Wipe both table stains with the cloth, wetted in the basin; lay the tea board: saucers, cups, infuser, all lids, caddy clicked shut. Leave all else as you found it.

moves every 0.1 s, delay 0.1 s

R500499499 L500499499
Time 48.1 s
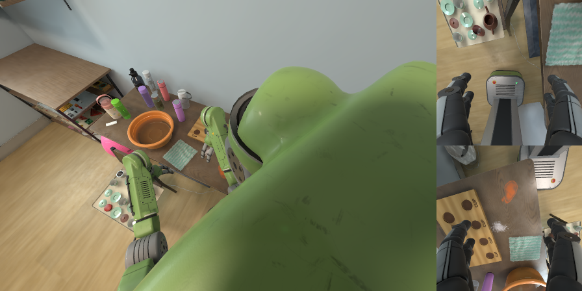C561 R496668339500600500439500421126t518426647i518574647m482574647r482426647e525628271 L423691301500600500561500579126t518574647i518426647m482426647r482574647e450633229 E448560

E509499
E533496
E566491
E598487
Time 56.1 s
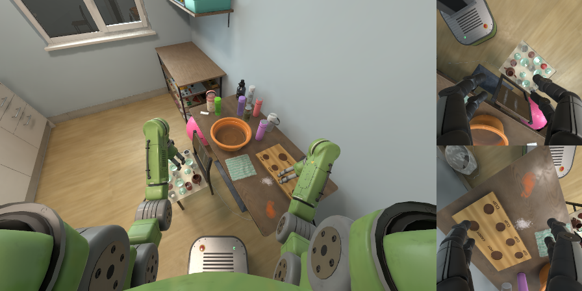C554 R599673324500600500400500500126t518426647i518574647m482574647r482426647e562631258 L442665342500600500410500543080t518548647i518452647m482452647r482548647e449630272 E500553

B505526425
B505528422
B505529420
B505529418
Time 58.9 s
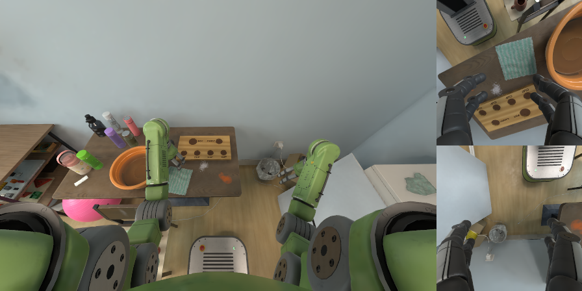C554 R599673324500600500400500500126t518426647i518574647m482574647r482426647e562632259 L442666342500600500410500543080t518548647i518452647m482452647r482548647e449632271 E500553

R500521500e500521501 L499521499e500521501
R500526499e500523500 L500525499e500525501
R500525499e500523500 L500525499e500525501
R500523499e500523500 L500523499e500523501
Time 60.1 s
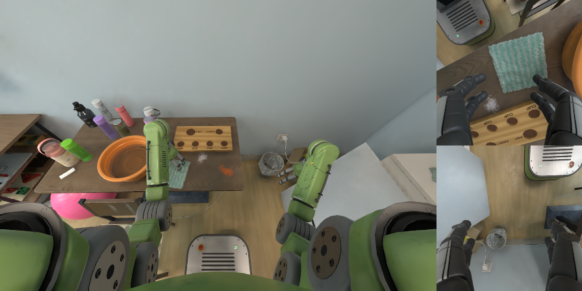C554 R599674324500600500400500500126t518426647i518574647m482574647r482426647e562631259 L442667342500600500410500543080t518548647i518452647m482452647r482548647e449631271 E500553

R499522499e500522501 L500522499e500522500
R499521499e500522501 L500521499e500521501
R500520499e500521501 L500520499e500521501
R500517499e501520501 L500518499e500520501
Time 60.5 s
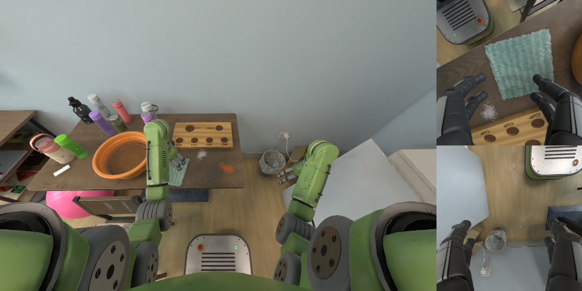C554 R599674324500600500400500500126t518426647i518574647m482574647r482426647e562631259 L442667342500600500410500543080t518548647i518452647m482452647r482548647e449631271 E500553

R500513499e501518501 L499514499e500516501
R500508499e501512502 L499508499e500510501
Re500505501
hold
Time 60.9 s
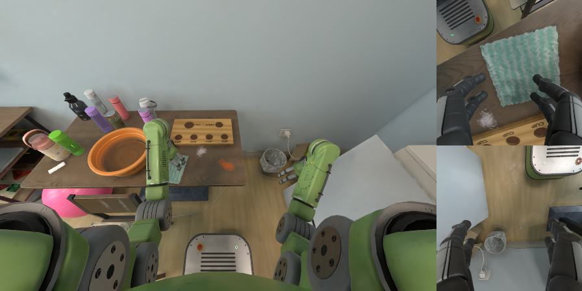C554 R599673324500600500400500500126t518426647i518574647m482574647r482426647e562631259 L442666342500600500410500543080t518548647i518452647m482452647r482548647e449631271 E500553

hold
hold
L495499501500493500500
L489498502500486500500
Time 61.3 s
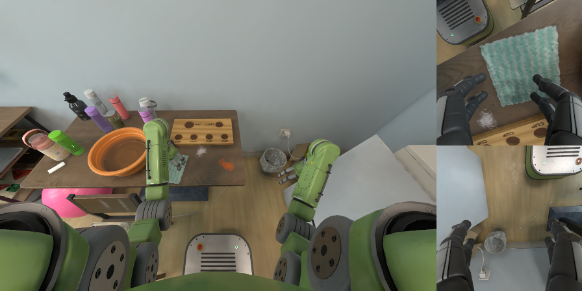C554 R599673324500600500400500500126t518426647i518574647m482574647r482426647e562632259 L441666342500600500409500541080t518548647i518452647m482452647r482548647e449631271 E500553

L486498502500483500500
L486499503500484500500
L486501503500489500500
L486502503
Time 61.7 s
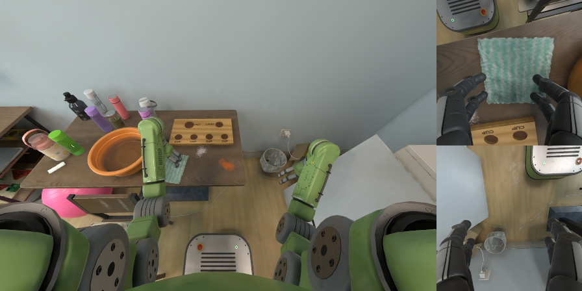C554 R599673324500600500400500500126t518426647i518574647m482574647r482426647e562632259 L436665344500600500402500519080t518548647i518452647m482452647r482548647e447630273 E500553

L491501502
Le500493497
Le500493496
Le500494496
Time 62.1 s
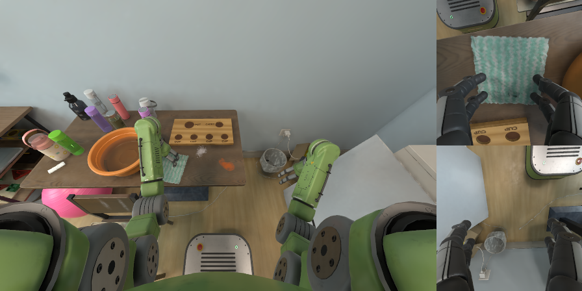C554 R599673324500600500400500500126t518426647i518574647m482574647r482426647e562632259 L433666345500600499402501517080t518548647i518452647m482452647r482548647e446630274 E500553

Le500494496
Le501495497
L500500499
hold
L500500500
Le500493497
Le501494497
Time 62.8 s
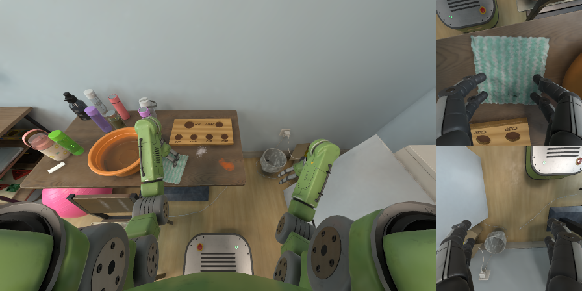C554 R599673324500600500400500500126t518426647i518574647m482574647r482426647e562632259 L433666345500600499402500517080t518548647i518452647m482452647r482548647e446630274 E500553

hold
Re500501501 L500503499e501499497
L499511498e501503497
L498518498e500507496
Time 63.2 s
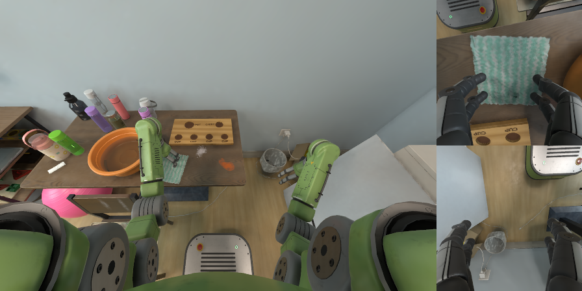C554 R599673324500600500400500500126t518426647i518574647m482574647r482426647e562632259 L433668345500600499402500518080t518548647i518452647m482452647r482548647e446629273 E500553

L498521499e500508495
Re500497500 L498519499
L499514499501500500500
L499510499
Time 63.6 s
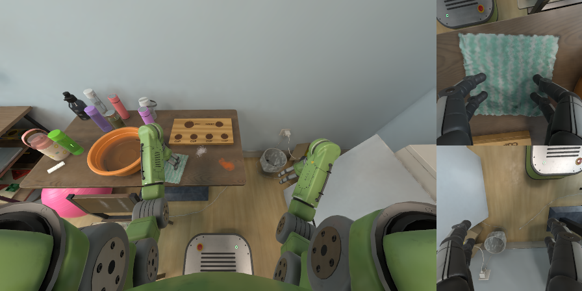C554 R599673324500600500400500500126t518426647i518574647m482574647r482426647e562631259 L432676345500600500402500517080t518548647i518452647m482452647r482548647e446632271 E500553

L500510498
L500507499
hold
hold
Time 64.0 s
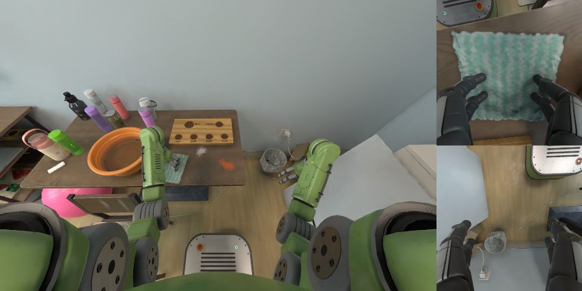C554 R599673324500600500400500500126t518426647i518574647m482574647r482426647e562631260 L432678345500600500402500517080t518548647i518452647m482452647r482548647e446633271 E500553

hold
Lt500494500i500505500m500505500r500495500
hold
Lr500495500
Lt500496500i500505500m500505500r500495500
